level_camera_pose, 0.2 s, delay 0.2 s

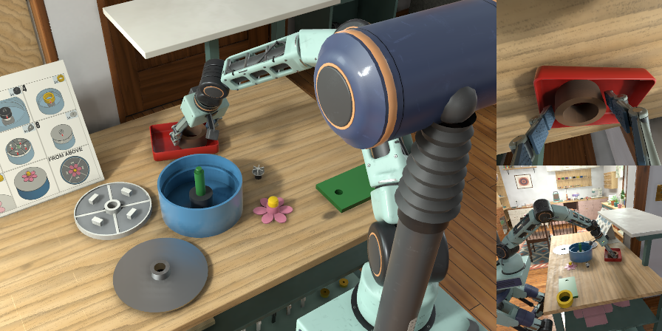R -155 895 1194, -28 85 45, -85 0 -53, 88. Camera 932, -1 64 76, 100 1 0
R461724548472585545415500447088

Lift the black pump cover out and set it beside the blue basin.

R462716548472585544415500447088
